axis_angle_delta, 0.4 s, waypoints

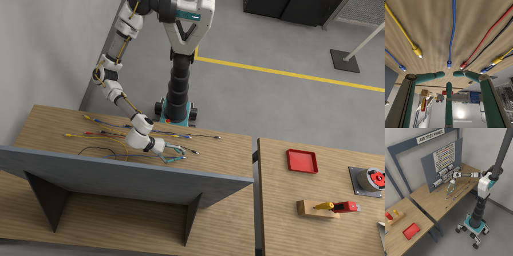R 521 66 858, -7 73 -67, -92 21 33, 25, tips 0 -19 199, 17 10 200, -16 10 199. Base. Camera 911 23 1964, -45 7 -89, -10 99 13

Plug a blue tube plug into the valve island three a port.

position: -0.2 0.9 -3.8; rotation: -0.97 0.26 -0.03 0.4; gripper: 0.9; thumb: 0.0 0.8 -0.3; index: -1.1 -0.6 -0.3; middle: 0.9 -0.6 -0.3
base: 0.0 0.0 0.0
